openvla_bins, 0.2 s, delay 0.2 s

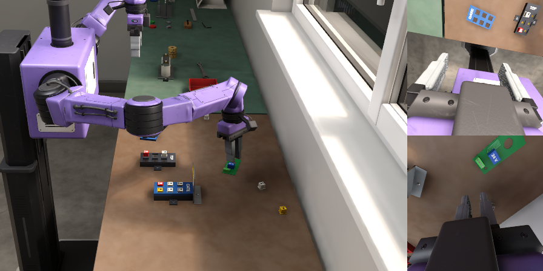R 93 63 1577, 4 91 42, 70 -33 64, 20. L -226 -295 1704, -5 86 50, 6 50 -86, 94. Base. Camera 931, 5 -86 -50

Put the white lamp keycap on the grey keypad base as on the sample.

141 136 128 126 136 131 54 128 128 128 128 128 128 255 128 128 128
